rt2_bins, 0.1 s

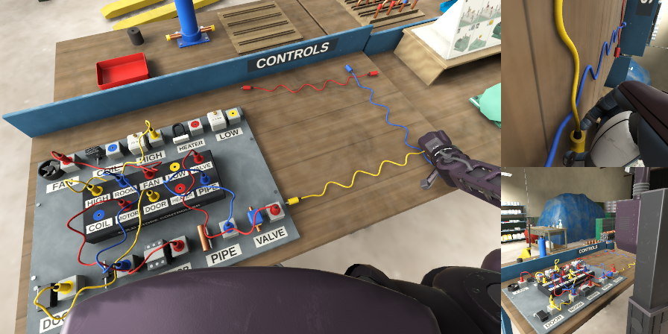R 499 -567 12, 32 -72 -61, 92 40 0, 16, tips 12 19 104, 13 59 105, 5 36 62, -9 34 55, -18 33 50. Base. Head 0 62. Camera 115 -4 607, 47 0 -88, 0 -100 0

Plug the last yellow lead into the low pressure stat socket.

0 128 128 128 128 128 128 208 128 130 128 128 127 128 128 128 128 128 128 128 128 128 128 128 128 128 128 128
